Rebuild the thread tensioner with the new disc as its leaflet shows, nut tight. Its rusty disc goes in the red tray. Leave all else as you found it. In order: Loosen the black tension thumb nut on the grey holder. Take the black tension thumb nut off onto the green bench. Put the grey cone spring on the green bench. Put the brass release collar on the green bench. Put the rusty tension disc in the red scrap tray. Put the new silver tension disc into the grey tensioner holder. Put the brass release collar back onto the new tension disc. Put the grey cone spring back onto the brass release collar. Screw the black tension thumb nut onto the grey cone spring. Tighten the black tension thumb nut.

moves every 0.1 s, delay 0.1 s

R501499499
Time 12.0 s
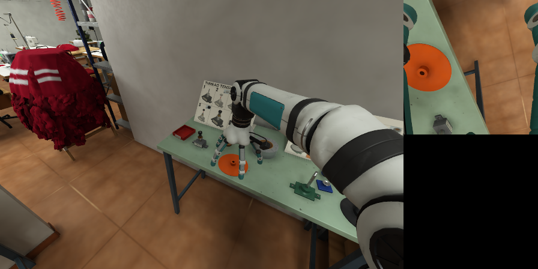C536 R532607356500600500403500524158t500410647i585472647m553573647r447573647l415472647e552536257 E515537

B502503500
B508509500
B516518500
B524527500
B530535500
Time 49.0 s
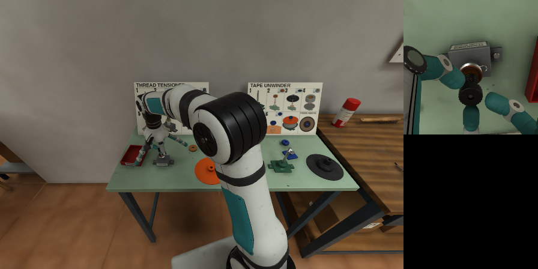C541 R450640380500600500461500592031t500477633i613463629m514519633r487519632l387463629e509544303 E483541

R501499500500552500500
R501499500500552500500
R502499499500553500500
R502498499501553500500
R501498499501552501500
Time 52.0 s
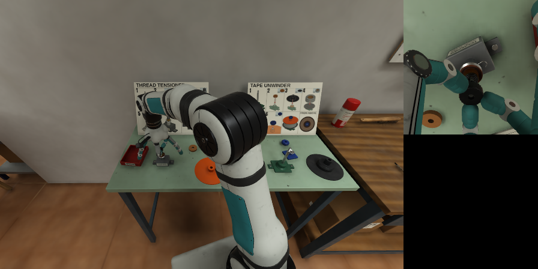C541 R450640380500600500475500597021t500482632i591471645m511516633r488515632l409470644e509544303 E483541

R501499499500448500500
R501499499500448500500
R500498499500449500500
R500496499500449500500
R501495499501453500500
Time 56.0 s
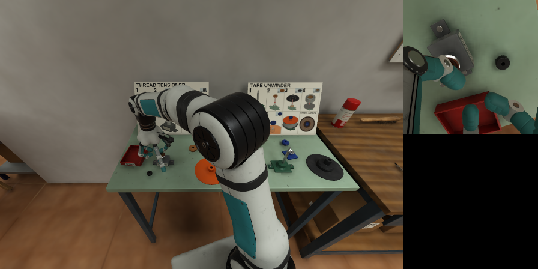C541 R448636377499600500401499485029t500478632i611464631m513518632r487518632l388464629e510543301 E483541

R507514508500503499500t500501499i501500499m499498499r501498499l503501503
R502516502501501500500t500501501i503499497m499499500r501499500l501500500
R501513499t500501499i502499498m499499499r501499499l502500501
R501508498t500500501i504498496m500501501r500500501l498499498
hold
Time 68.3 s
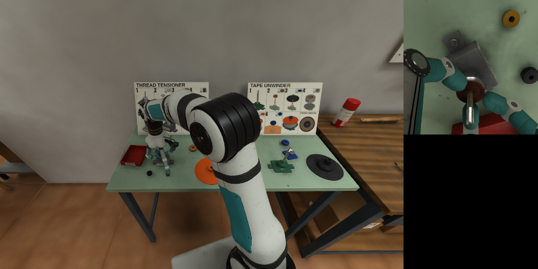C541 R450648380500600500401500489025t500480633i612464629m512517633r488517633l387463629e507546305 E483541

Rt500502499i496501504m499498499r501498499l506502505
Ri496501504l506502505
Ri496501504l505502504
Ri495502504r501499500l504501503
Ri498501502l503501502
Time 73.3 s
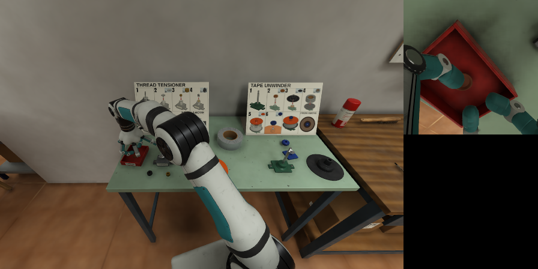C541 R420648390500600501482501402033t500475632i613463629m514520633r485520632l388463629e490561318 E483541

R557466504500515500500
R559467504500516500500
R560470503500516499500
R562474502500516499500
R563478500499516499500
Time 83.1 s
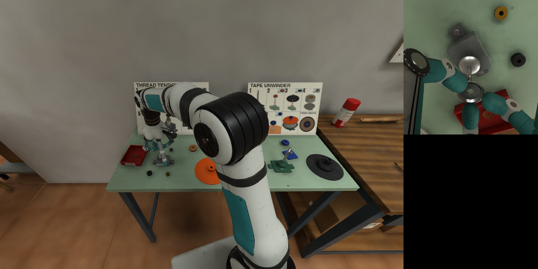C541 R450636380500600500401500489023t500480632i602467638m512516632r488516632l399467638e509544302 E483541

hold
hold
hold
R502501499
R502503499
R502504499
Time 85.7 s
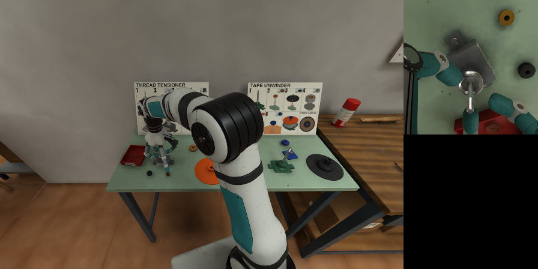C541 R451644379500600500400500492039t500472632i612463630m516522633r484522633l388464629e508545304 E483541

R503496481500498500500t500503500
R508517471500497500500t500502499i498501502m499498499r501498499l501500501
R514525467t500501500i500501500m499499500r501499500l499500500
R518523469i501500500
R518519477t500501499i499500501m499499499r501499499l502501502
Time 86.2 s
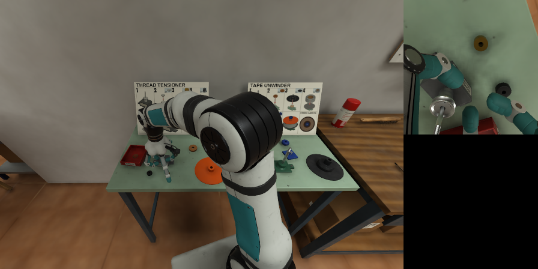C541 R454648367500600500401500489034t500475632i612464630m515520632r485520632l387463629e512541297 E483541

R514516485t500501500i501499499m499499500r501499500l501500501
R508513492
R503509497t500501500i497501502m499499500r501499500l502501502
R501504499t500500501i501500500r501499500l500500499
Rt500501500l500500499
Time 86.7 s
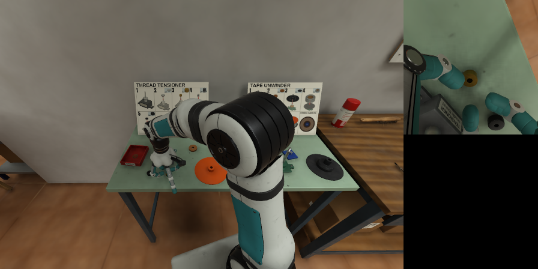C541 R458656362500600500401500489031t500476632i611464631m514519632r486519632l389464631e514540294 E483541

Rt500502499i498501502m499499499r501499499l502501502
Rt500501500i501500500m500499500r500499500l498499499
R501501500t500501499i498501502m499499499r501499499l502500502
R501507500t500501500i495502504l504501503
R502512501t500500501i501499499m500500501r500500501l498500498
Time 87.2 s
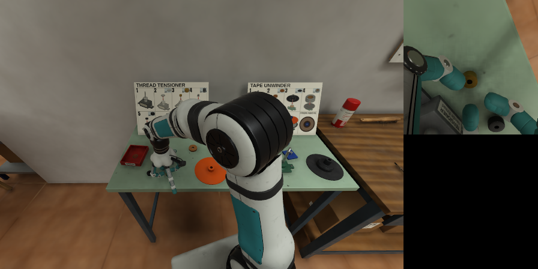C541 R458656362500600500401500489029t500478632i611464631m513518632r487518632l390464632e514540294 E483541

R502512500l497499498
R501508499l494498494
R501504499i501500499l496499496
hold
hold
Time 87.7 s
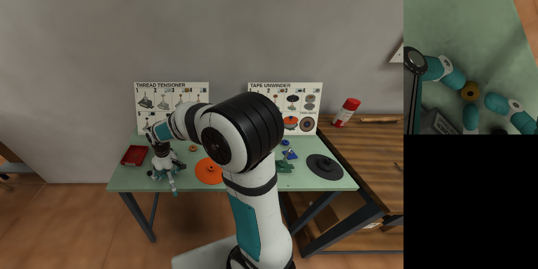C541 R459661362500600500401500489029t500477633i612463629m513518633r487518633l388464630e512541297 E483541

Rt500502500m499498500r501498500
Rt500505500m497496500r503496500
Rt500505500m497496500r503496500
Rt500505500m497496500r503496500
Rt500505500m497496500r503496500
Rt500501499m499499499r501499499
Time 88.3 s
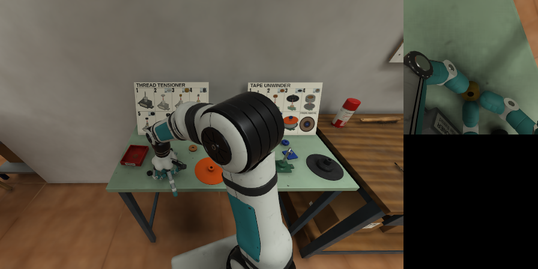C541 R459661362500600500401500489016t500484633i612463629m510513633r490513633l387464629e512541297 E483541

Rt500502498i498501502m498498498r502497498l502500502
Rt500502498i494502505l505501504
Rl506502505
Ri494502505r501499499l506502505
Ri495502504l505502504
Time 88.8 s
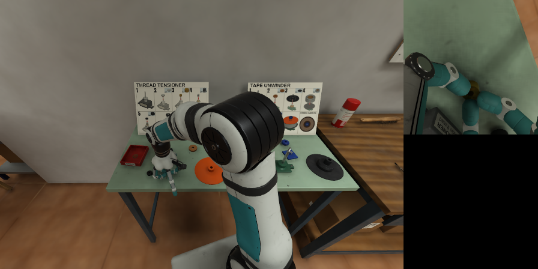C541 R459661362500600500401500489013t500485632i607465634m509512632r491512632l392465633e512541297 E483541

Ri495502504l505502504
Ri495501503l505502504
R501498500
R501492500
R501484500
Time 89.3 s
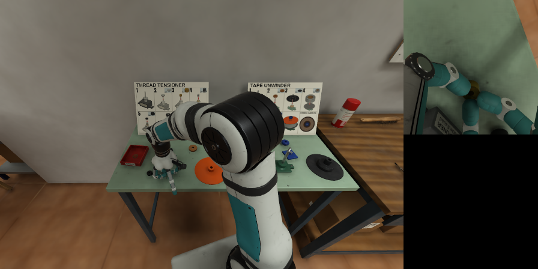C541 R459661362500600500401500489013t500485632i600467639m509512632r491512632l399467639e512541297 E483541

R499472503
R497464509
R492461518
R489464526
R487467529
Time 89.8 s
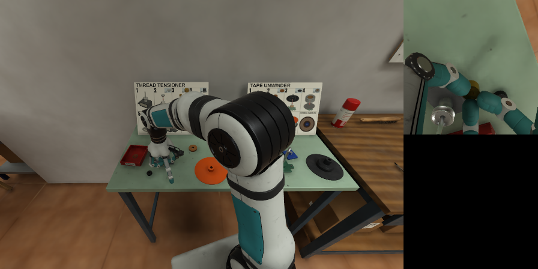C541 R456644368500600500401500489013t500485632i600467639m509512632r491512632l399468639e514540294 E483541

R488469528
R491478522
R494488515
R497498508
R500505502
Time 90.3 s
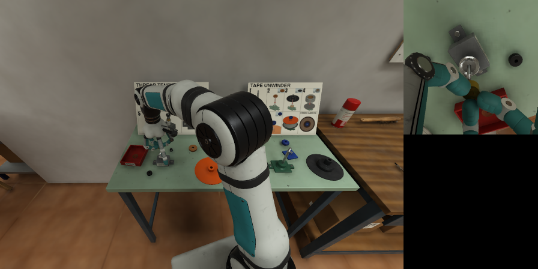C541 R451633380500600500401500489013t500485632i600467639m509512632r491512632l399468639e510543301 E483541

hold
R501500499501500501500
hold
hold
R502502499
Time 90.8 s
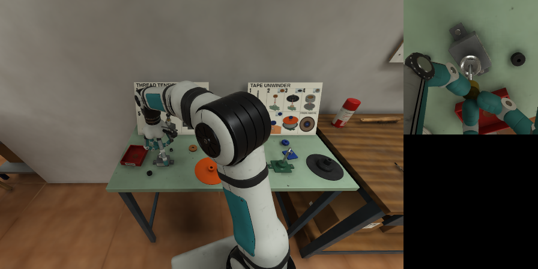C541 R450635380500600500401500489013t500485632i600467639m509512632r491512632l399468639e510544302 E483541

R502504499
R501505500
R501505500
R501508499
R501511499
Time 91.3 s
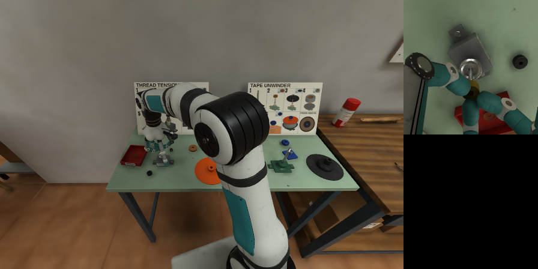C541 R450638380500600500401500489013t500485632i600467639m509512632r491512632l399468639e510544302 E483541

R501515499
R501518500
R502514499
R502508499500500500500m500499500r500499500
R501502499500501500500t500501500r500499500
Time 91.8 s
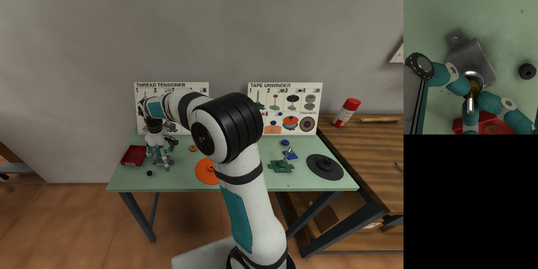C541 R451646380500600500401500489013t500485632i600467639m509512632r491512632l399468639e508545304 E483541

R501500500t500499500m500501500r500501500
R501499500500501500500m500501500
Rt500498500m501502500r499501500
Rt500496500i505499497m503503500r497503500l496498497
Rt500493500i508498495m504505500r496506500l492497494
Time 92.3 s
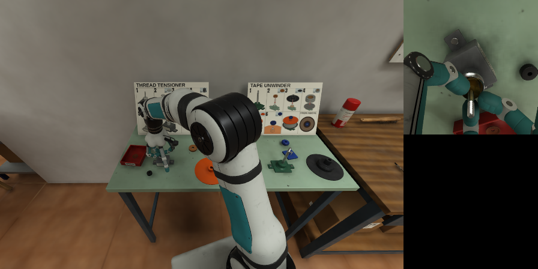C541 R450646380500600500400500490017t500483632i601467638m510514632r490513632l399467639e508545304 E483541

Rt500494501i508497494l491497493
Ri507498494m502503501l493498494
R501496499l495498496
R501489499i504499497l497499497
R501484502500502500500
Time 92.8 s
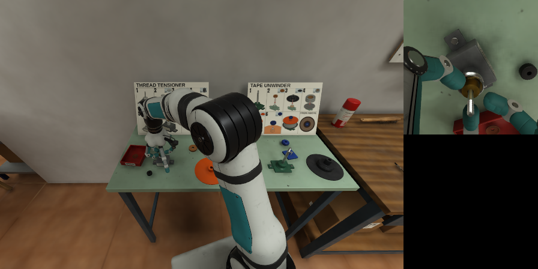C541 R450645380500600500400500491028t500477633i611464631m513518633r487518632l388464630e508545304 E483541

R499484508500506500500l498500498
R500491518500507500500t500501500r500499501
R506502531500501500500l496499496
R512514536500496500500r500499500
R516522532500495501500
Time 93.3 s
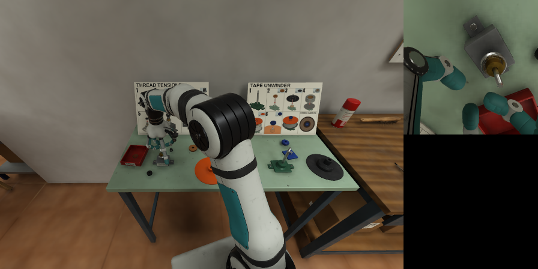C541 R452642390500600500400500495028t500478633i613463629m513518633r487518633l389464631e507548309 E483541

R515525524501495501500
R512523516501497500500
R508519509501498500500
R504512503
R502507500
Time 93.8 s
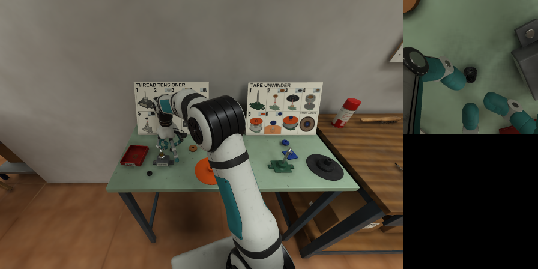C541 R457654400500600500401500489027t500478633i613463629m513518633r487517632l389464631e506554318 E483541

R501502499500500500500
hold
hold
hold
R502506499
R502512498
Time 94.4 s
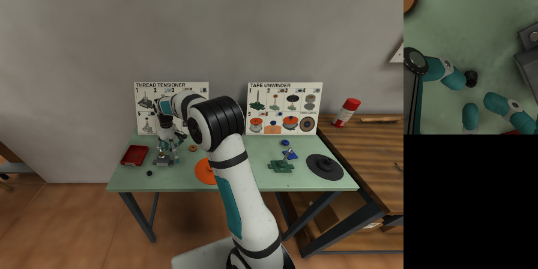C541 R457656400500600500401500489027t500478633i613463629m513518633r487517632l389464631e505554318 E483541

R502513499
R501509499
hold
R501500499
Rt500502500m499498500r501499500l498499498
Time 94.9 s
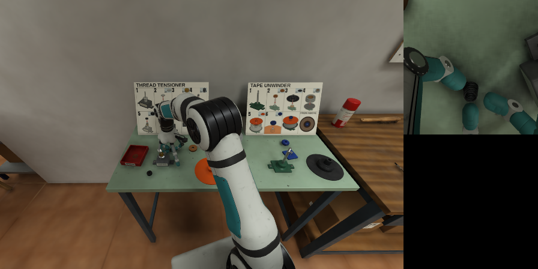C541 R458661400500600500401500489027t500478633i613463629m513518633r487517632l389464631e505555320 E483541

Rt500505500m497496500r503496500
Rt500505500m497496500
Rt500505500m497496500r503496500
Rt500505500m497496500r503496500
Rt500500499m500499500r501500500
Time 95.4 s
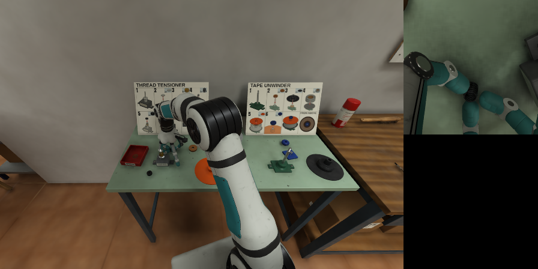C541 R458661400500600500401500489016t500484633i613463629m510513633r490513633l389464631e505555320 E483541

Rt500502498i499500501m498498498r502498498l500500499
Ri497501503l502500501
Rt500503499i496501504r501498499l502501502
Rt500502500i496501504l501500501
Ri497501503m499498500
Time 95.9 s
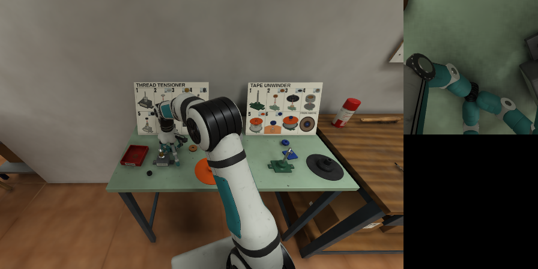C541 R458661400500600500401500489012t500487631i610464632m508512632r492511632l393465635e505555320 E483541

hold
Rl501500500
R501498499i499500501
R501492499r501499499
R501483499l504502503
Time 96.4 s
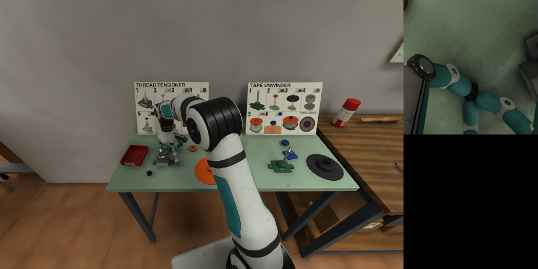C541 R458661400500600500401500489011t500487632i607465635m508511633r492511632l394465635e505555320 E483541

R500470497
R499461492
R495460481
R491464471
R489468466
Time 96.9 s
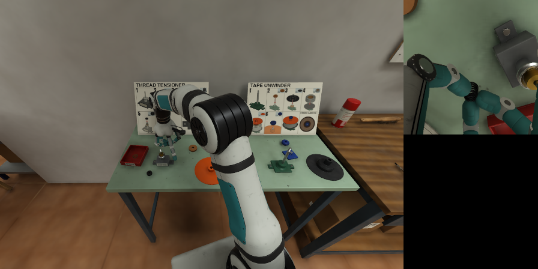C541 R456644394500600500401500489011t500487632i606465635m508511633r492511632l398467638e507550313 E483541

R490471467
R492480473
R494490480
R497500489
R500504496
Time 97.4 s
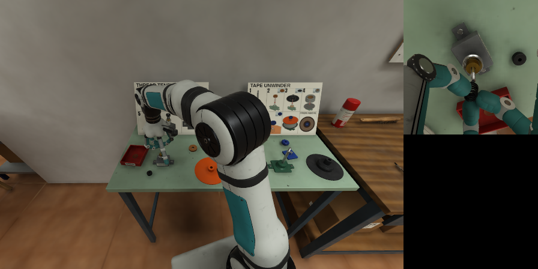C541 R450633380500600500401500489011t500487632i606465635m508511633r492511632l398467638e510544302 E483541

R502504500
R502501500
hold
hold
R501502499
R501504499
